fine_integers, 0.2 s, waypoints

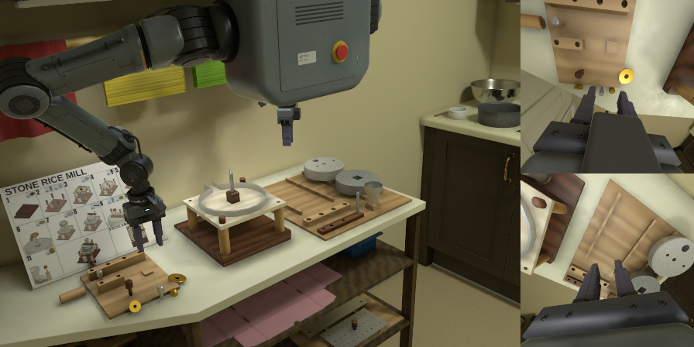R 385 -266 242, 0 1 -100, 67 -75 -1, 28. L 219 337 142, 0 0 -100, -7 -100 0, 41. Base. Camera -893 720 776, 77 -52 -37, -58 -81 -6
38530,-26617,24194,-29266,-11176,-82,2778,21908,33727,14189,31366,-1169,-40,4144,0,0,0

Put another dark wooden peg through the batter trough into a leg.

38528,-26639,24171,-29276,-11178,-68,2778,22218,38101,12389,31283,2525,-34,4144,4,0,1
